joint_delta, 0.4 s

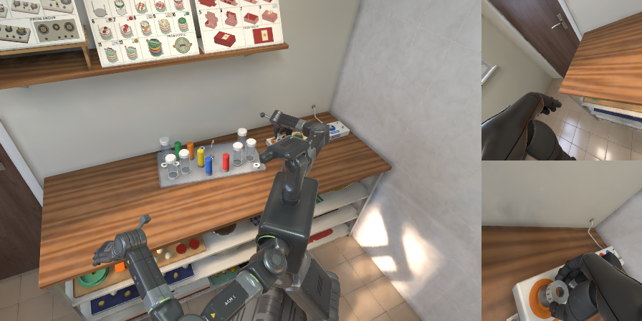R joints 91 107 -102 78 55 -69 83, 184 -812 921, 0 0 -100, -19 -98 0, 32, tips 15 22 124, 24 68 126, 6 69 125, -10 43 56, -22 42 51. L joints 119 66 -103 103 81 -70 39, 509 339 1110, 0 0 -100, -100 0 0, 96, tips 15 12 123, 21 -106 124, 4 -106 125, -13 -107 122, -28 -104 102. Torso joints 305. Base. Camera -9 707 2064, 20 -71 -68, -95 -31 4

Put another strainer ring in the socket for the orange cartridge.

R485484450485508552537485t502518496i498490498m500492498r500500500l500500500 B500500500
